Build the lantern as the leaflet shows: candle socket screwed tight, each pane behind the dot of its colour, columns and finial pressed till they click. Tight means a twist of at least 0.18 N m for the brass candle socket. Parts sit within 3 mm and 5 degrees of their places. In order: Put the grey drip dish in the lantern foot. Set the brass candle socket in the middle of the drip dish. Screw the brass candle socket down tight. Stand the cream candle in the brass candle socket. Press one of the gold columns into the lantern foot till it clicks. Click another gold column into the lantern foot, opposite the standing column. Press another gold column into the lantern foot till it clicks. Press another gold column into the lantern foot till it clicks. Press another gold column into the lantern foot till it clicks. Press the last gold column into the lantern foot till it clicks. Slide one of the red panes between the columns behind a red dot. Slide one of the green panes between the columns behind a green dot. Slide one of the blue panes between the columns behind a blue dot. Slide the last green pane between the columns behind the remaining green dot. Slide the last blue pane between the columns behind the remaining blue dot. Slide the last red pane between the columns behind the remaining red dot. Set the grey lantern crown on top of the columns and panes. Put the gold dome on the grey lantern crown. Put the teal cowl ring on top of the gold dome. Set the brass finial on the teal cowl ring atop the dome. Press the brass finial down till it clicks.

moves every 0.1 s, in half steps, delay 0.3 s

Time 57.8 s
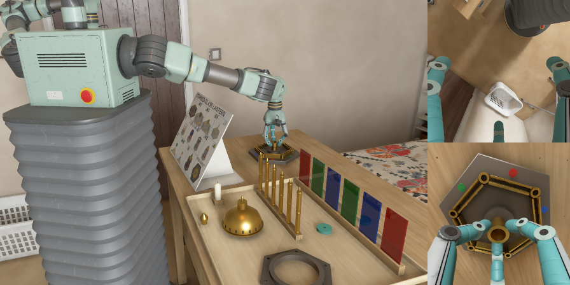C521 R566632591500600500424500565026t500479646i517510646m480509647e541557526 L383541607500600500500500400142t500582647i571459647m429459647e314494594

R494494500500646500500
R494494500500646500500t500511495i486493493
R494494500500620500500
R496494499500576500500
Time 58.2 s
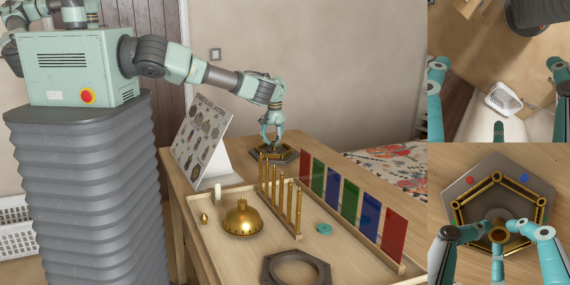C521 R566632592501600500496500600026t500480646i518511646m480510647e540560526 L383541607500600500500500400142t500582647i571459647m429459647e314494594

R495494497500534500500
hold
hold
hold
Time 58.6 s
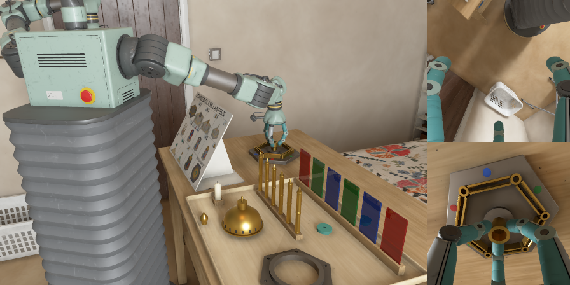C521 R565632592501600500547500588026t500481645i518510646m480510647e539562526 L383541607500600500500500400142t500582647i571459647m429459647e315494594

Rt500508497i489494495m513493494
Rt500503499i496498498m504498498
Rt500499500i501500500m499500500
Rt500498500i502501500m498501500
Rt500497500i503501500m498501500
Rt500496500i503502500m498501500
hold
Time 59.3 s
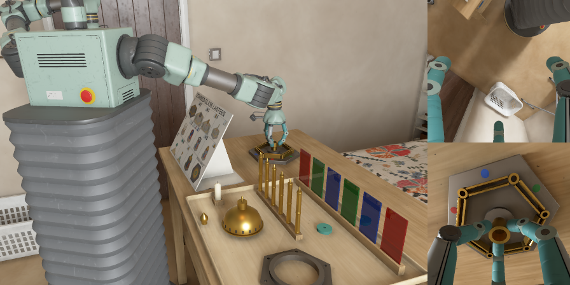C521 R565632592500600500548500588030t500479646i520511646m478512647e540562526 L383541607500600500500500400142t500582647i571459647m429459647e315494594

hold
R497496499500494500500t500498500m499501499
R497496499500454500500i501500500
R497496499500410500500t500498501m500501500
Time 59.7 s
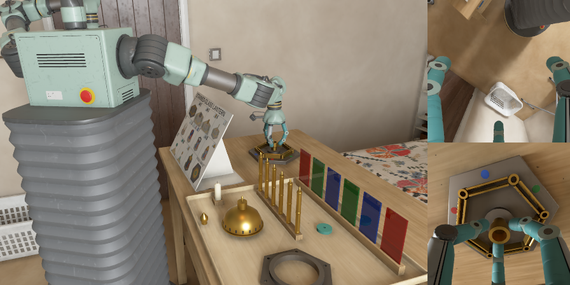C521 R565632592500600500548500588036t500475646i522513646m476513647e539562526 L383541607500600500500500400142t500582647i571459647m429459647e315494594

R499496498502374499500
R499496498502360499500i501501500
R499496496500356500500
R497496497500356500500
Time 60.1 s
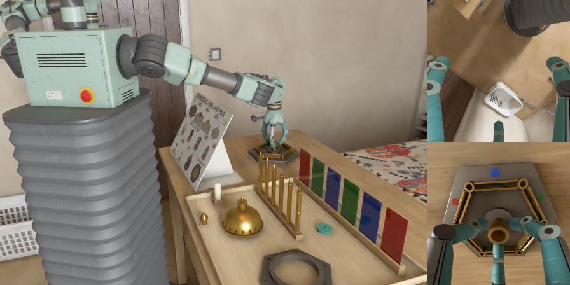C521 R565632592500600500511500599038t500473647i523513646m476514647e540560526 L383541607500600500500500400142t500582647i571459647m429459647e315494594

R497496499500356500500
R497496499500356500500
R497496499500356500500e498492507
R497496497500356500500
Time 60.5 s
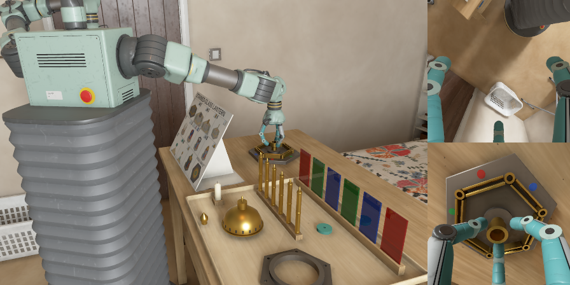C521 R565632592500600500442500582039t500473647i524514647m476514647e541558526 L383541607500600500500500400142t500582647i571459647m429459647e315494594

R497496497500356500500
R497496499500356500500
R497496499500356500500
R497496499500356500500
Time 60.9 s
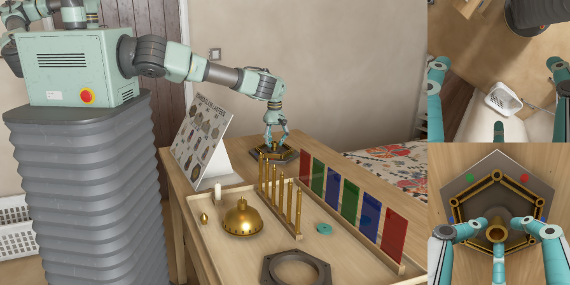C521 R565632592500600500400500503039t500473647i524514647m476514647e542556526 L383541607500600500500500400142t500582647i571459647m429459647e315494594

R497496497500356500500
R497496497502354499500
R497496499502354499500
R497496499500356500500
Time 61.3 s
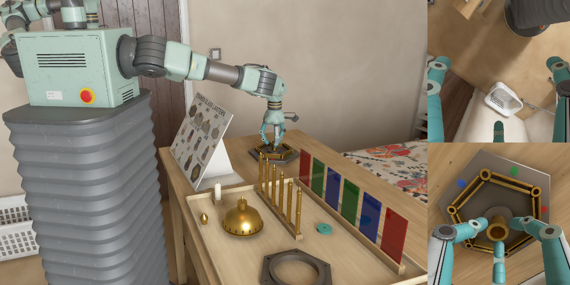C521 R565632592500600500430499428039t500473647i524514647m476514647e542553527 L383541607500600500500500400142t500582647i571459647m429459647e315494594

R497494499500356500500
R497496499500356500500
R497496499500356500500
R499496496500356500500
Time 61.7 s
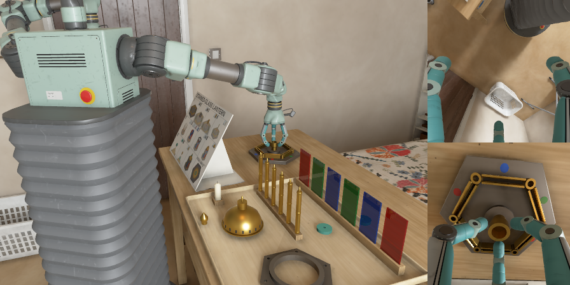C521 R565632592500600500496500400039t500473647i524514647m476514647e543552528 L383541607500600500500500400142t500582647i571459647m429459647e315494594

R497496497500356500500
R497496497500356500500
R497496499500354500500
R497496499500354500500
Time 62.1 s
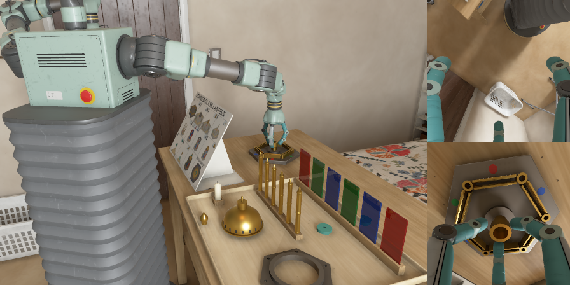C521 R565632592500600499578500437039t500473647i524514647m476514647e543549528 L383541607500600500500500400142t500582647i571459647m429459647e315494594

R497494499500356500500
R497496499500364500500
R497496497500402500500
R497496499500446500500
